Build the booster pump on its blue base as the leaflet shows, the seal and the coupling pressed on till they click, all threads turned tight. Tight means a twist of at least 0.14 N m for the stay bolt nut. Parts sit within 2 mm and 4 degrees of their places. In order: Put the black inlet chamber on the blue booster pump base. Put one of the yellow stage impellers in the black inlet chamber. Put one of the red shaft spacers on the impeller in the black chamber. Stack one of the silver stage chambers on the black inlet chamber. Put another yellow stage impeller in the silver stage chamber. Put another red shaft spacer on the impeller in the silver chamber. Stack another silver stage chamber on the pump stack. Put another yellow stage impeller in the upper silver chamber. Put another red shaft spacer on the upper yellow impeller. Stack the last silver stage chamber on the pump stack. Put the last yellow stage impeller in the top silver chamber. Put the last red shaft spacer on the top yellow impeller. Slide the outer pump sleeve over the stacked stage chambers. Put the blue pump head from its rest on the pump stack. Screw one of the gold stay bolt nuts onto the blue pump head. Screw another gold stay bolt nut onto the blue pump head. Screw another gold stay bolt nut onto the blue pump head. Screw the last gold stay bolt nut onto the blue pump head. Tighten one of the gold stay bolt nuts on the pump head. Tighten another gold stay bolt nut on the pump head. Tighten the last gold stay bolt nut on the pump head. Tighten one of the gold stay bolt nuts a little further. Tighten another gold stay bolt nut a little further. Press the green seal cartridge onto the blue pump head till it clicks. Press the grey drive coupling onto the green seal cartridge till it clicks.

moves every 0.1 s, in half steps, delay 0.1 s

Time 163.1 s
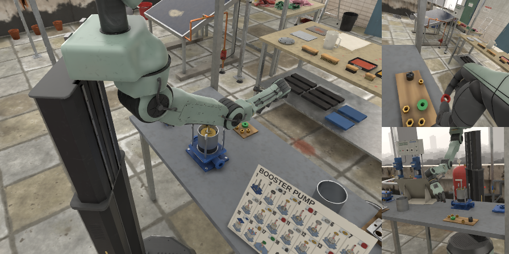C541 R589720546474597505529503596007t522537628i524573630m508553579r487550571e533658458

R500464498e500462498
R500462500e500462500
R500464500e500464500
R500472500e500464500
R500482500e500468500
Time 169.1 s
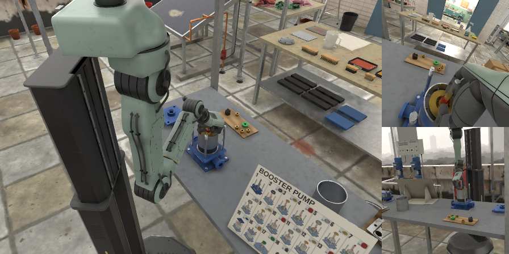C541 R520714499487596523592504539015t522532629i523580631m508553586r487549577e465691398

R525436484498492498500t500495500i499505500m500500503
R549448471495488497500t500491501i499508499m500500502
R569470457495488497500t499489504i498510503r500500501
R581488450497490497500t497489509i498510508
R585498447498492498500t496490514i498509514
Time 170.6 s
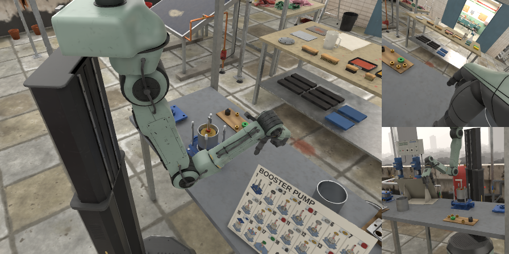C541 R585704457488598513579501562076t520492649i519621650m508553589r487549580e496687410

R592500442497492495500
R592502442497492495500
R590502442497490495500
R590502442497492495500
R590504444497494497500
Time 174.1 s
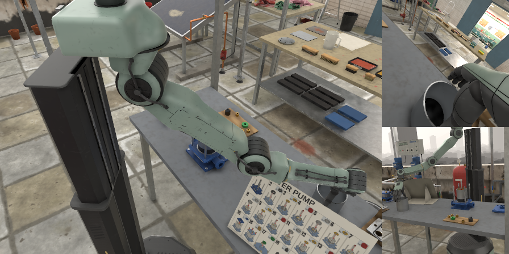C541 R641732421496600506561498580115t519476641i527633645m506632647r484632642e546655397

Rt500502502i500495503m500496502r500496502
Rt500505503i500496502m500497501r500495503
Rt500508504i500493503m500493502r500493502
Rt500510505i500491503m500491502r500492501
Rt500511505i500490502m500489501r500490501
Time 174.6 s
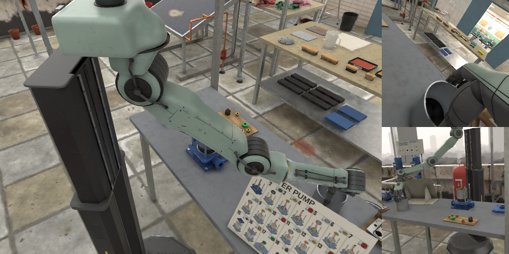C541 R641732422496600506561498580115t519484646i527624649m506624650r484624645e546655398

Rt500511503i500497501m500494501r500494500
R500500498t500503501m499500500r500496500
Rt500516503i500491502m500496500
Rt501535504i500477503m500489500
Rt502552501i499468503m500483500
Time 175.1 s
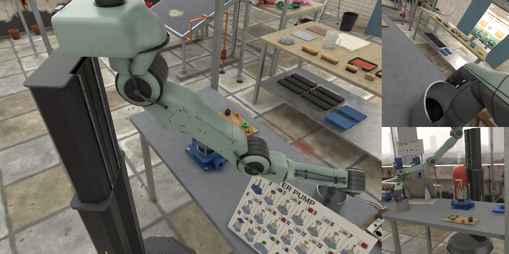C541 R641732421496600506561498580111t519491648i527621650m505621650r484617645e546655397

Rt502550501m500483500
Rt502553501i499466501m500479499r500497500
Rr500495500
Rm501478500
Rr500492501
hold
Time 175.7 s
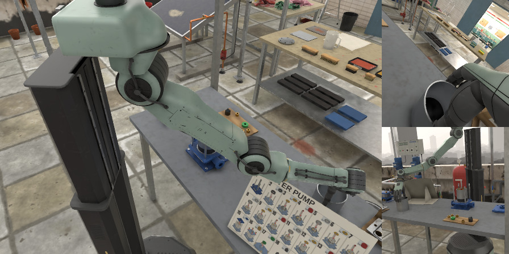C541 R641732422496600506561498580109t520492649i527619650m505620649r484615645e546655398

hold
hold
hold
Rt500553501
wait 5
R498472498
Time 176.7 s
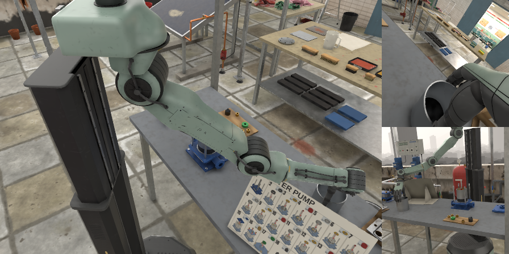C541 R641732422496600505561498580109t520491649i527619650m505620650r484613646e546655398

R493444504502502500500
R483436516
R465440526502502500500t499554501m500480500
R456452532500504500500
R453454537
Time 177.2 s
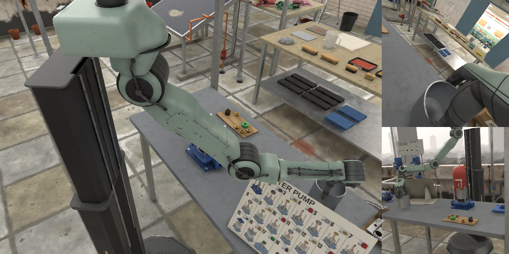C541 R635721425496600506562498578109t520491648i527618650m505620650r484613646e535666400

R444454543500502500500
R436450546
R429448552502502502500
R426446555
R424448555500502500500
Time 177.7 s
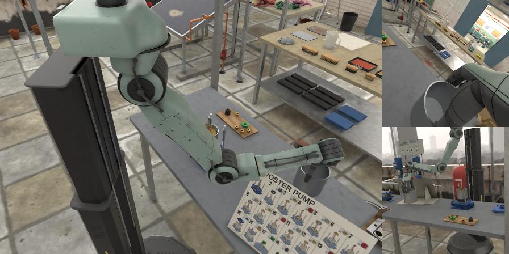C541 R618709438497600507564497577109t519491648i527618650m505620650r484613646e520677406

R424448555
R424448557500502502500
R426448557500502502500
R426448555500502502500t499553502r501495500
R424448555500502502500
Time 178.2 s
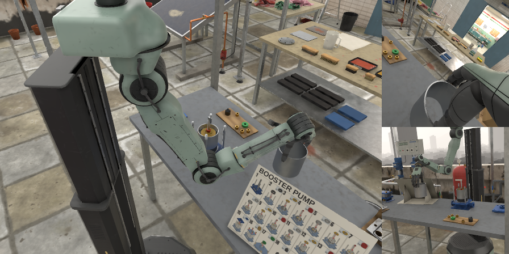C541 R597697453497600506566498575109t519491648i527618650m505620650r484613646e508683411

R424448555502504500500
R426450555
R424450555500502502500
R426448557
R426450557
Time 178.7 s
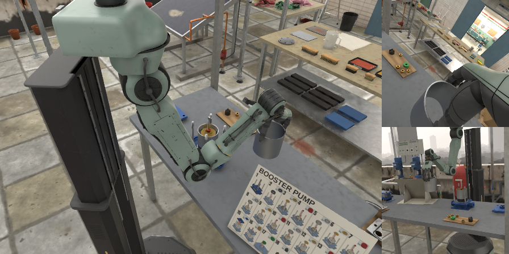C541 R576684469497600506569497573110t518490648i527618650m505620650r484613646e500685417

R424452555500502500500
R424452555
R427458552500502502500
R441472541500504502500t501553502m501480500
R459484529
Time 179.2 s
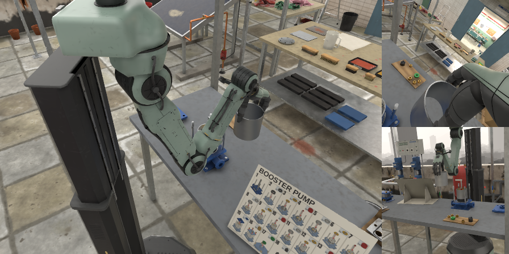C541 R556673484497600506570498571110t518490648i527618650m505620650r484613646e496685425

R480490512500502500500
hold
R502494498
hold
B500500499
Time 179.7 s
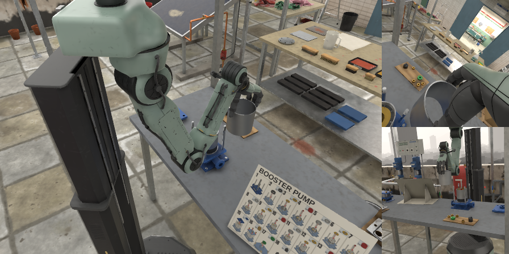C541 R552673486497600506572498570110t518490648i527618650m506620650r484613645e495685426

B497500495
B493500488
B489500479
B486500470
R497492497 B482501463
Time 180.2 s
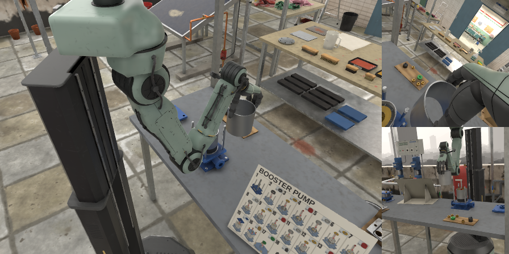C541 R551673483497600506574498567110t518490648i527618650m506620650r484613645e492685424

B478501455
B475502449
R498492498 B471502442
R497492497t501552502i498467502 B468503437
B466503433
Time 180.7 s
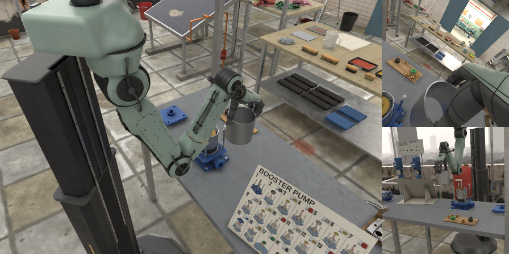C541 R549673468498600507583498556110t518490648i527618650m506620650r484613645e480685419

B464504432
B462504430
B461504430
R498494500 B460505430
B460505430
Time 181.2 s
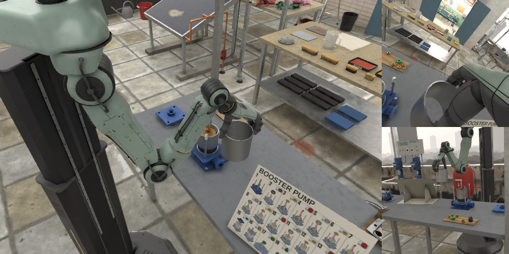C541 R540673441500600507595498530110t519490648i527618650m505620650r484613645e461685413

B459505432
B460505435
B461504438
B462504441
B463504442
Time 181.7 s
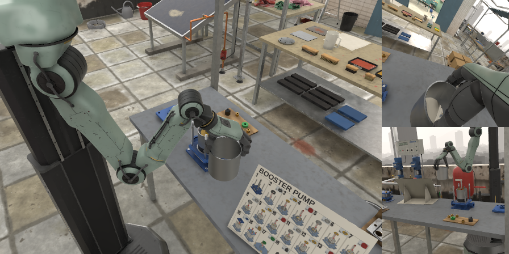C541 R526673422502600507600498507110t519490648i527618650m505620650r484613645e441685413

B465504445
B467503450
B470503455
R500494502 B473503458
B476503464
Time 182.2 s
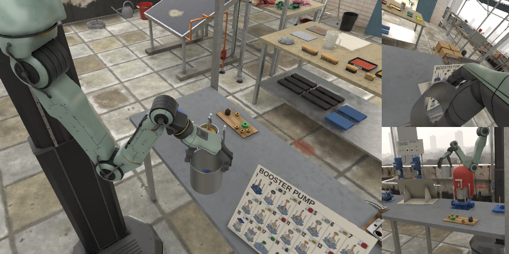C541 R509673408503600506599498485110t519490648i527618650m505620650r484613645e425685418

R500494500 B479502471
B483502477
R500494502 B487502482
B491502487
Rt501551502i499467501r501494500 B494502493
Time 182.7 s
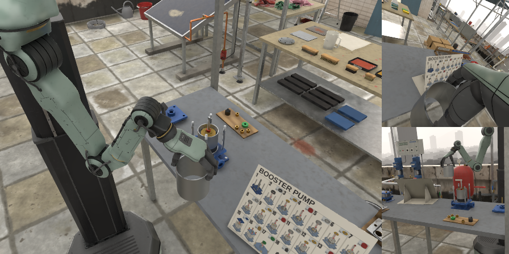C541 R499673403504600506597498474110t519490648i527618650m505620650r484613645e418685422

B497502498
B492502507
B480501519
R495492507 B466500538
B457499554
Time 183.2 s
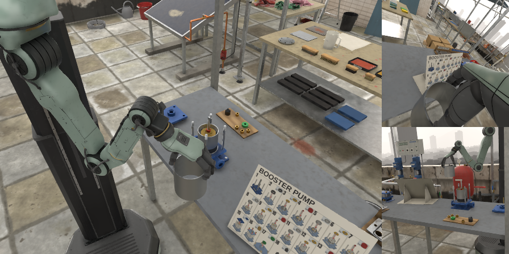C541 R497673414504600507597498477110t519490648i527618650m505619650r484612645e415685431

R494490518t500551502r501496500 B452498560
R498492509 B450497562
B454497558
B461498548
B472498535
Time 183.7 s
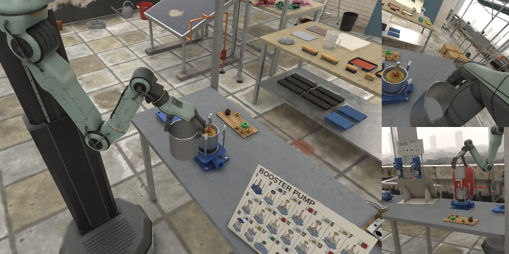C541 R490673458503600506600498494110t519490648i527618650m506619650r484613645e406685461

R500494492 B485499522
hold
R504498489
R502496491
hold
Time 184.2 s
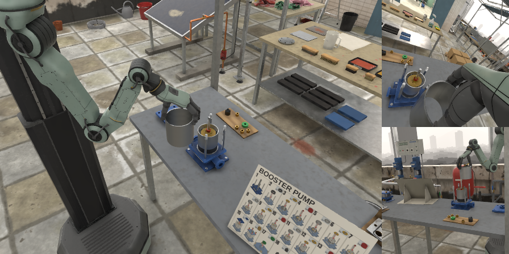C541 R488673468502600506600498499110t519490648i527618650m506619650r484612645e404685465

hold
hold
hold
hold
R517484515500490500500 B500500500
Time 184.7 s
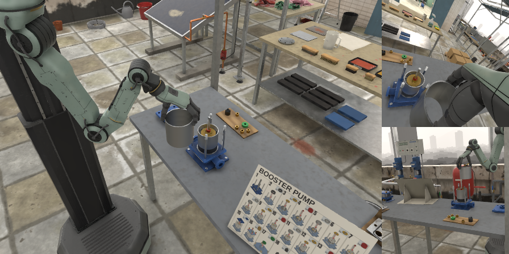C541 R487673468502600506600498499110t519490648i527618650m506619650r484613645e404685465

R534470536500482500500
R550462551500478500500
R560460559500476500500
R564460560500474498500t500550502r501497501
R563462558502472498500
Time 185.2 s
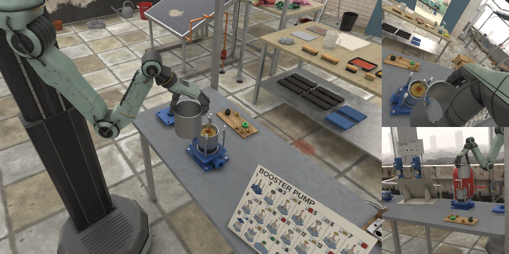C541 R500666480500600506598498518110t519489648i527618650m506619650r484612645e421677468

R559466557502470500500r501495501
R554472554502468498500
R547484547502468498500
R538496537502468498500
R528506527502468498500
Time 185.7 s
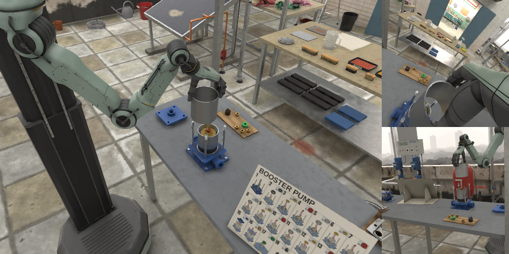C541 R516661495498600507587498549110t519490648i527617650m506619650r484612646e435668470

R518514517502470498500
R508516509502476498500
R502512502502484498500
R500504500500492500500
hold
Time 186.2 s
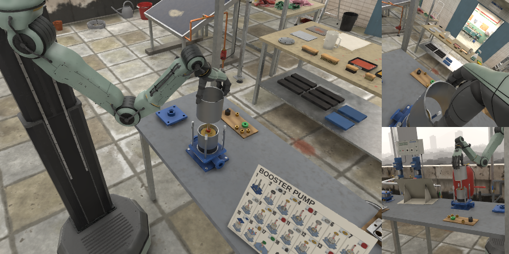C541 R519666498497600507575498566110t519489648i527617650m506619650r484612646e436666470

hold
hold
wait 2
R496492499
hold
hold
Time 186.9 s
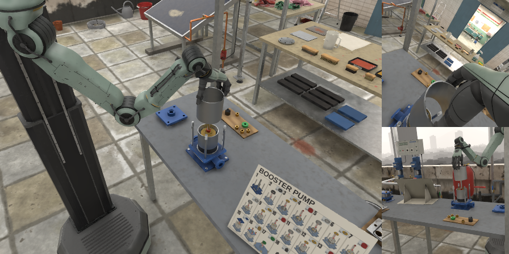C541 R519666498497600507576498566110t519490648i527617650m506619650r484612646e436666470

hold
R496496501500500498500
R497502503498500498500
R497504505498502498500
R497502505497502497500
R497500505
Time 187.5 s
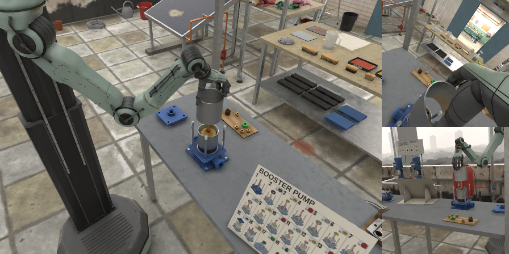C541 R519668499498600506576498565110t519490648i527617650m506619650r484612646e435668471

R497504503498502498500
R497516503
R497530503
R498548500
R498562498
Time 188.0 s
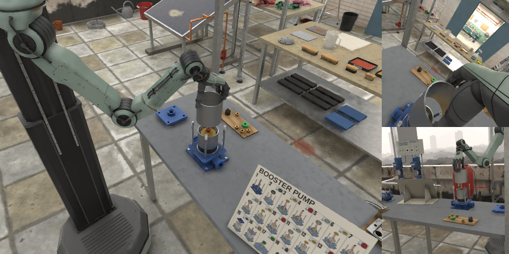C541 R519674500499600504577498564110t519489648i527617650m506619650r484612646e430671471

R498558498
R498546498t500549503i499467501
R498536498
R498538500
R498550500
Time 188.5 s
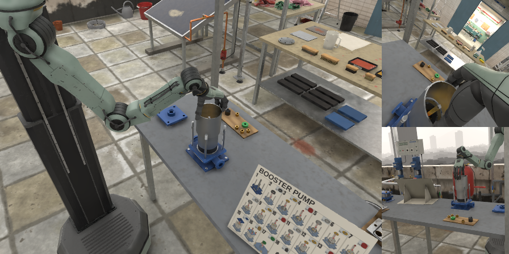C541 R519690500499600504577498564110t519489648i527617650m506619650r484612646e423676471

R498566500
R498572498
R498570498
R498554500
R498534500
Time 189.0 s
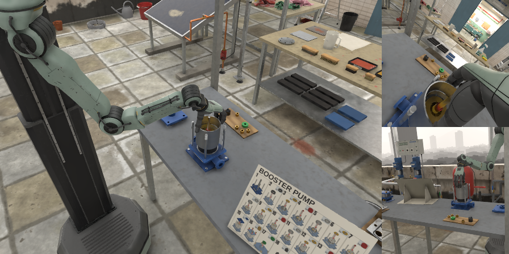C541 R519711500499600504577498564110t519489648i527617650m506619650r484612646e417680471

R498520500
R498518498t499537504i499476502m500486500r500497500
R498510498t500512503i500492502m500495501r500499500
Rt500499500i500501500m500501500r500501500
hold
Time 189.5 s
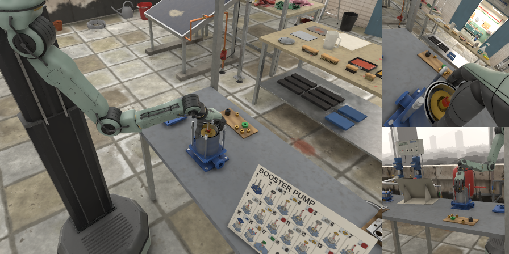C541 R519717500499600504577498564112t519488648i527618650m505619650r484612646e415680471

Rm500501500r500501500
Rt500499499i500501500m500501500r500501500
Rt500497498i500502500m500503500r500504500
Rt500492494i500508498m500509497r500509500
Rt500493496i500510497m500510497r500511499
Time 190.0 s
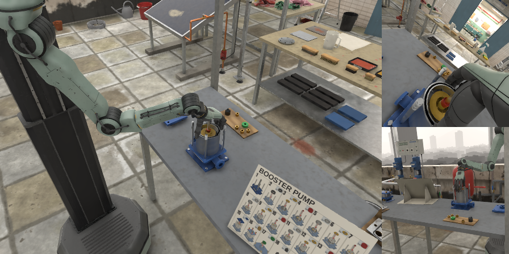C541 R519716500500600504577498564115t519485646i527621650m505622650r484616646e415680471

Rt500496498i500508497m500507497r500513497
Rt500500501r500509497
Rt500502501r500506498
Rt500502501
hold
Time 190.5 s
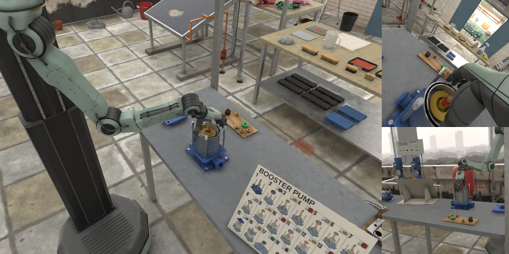C541 R519716500499600504577498564115t519482644i527631646m505631647r484631643e415680471

hold
hold
hold
R502500502
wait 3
R500476500
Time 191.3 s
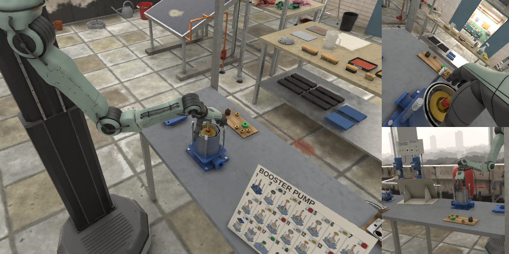C541 R519716500499600504577498564115t519482644i527631646m505631647r484631643e416680471

R500452500
R500432500
R500422500
R500418500
R498422500
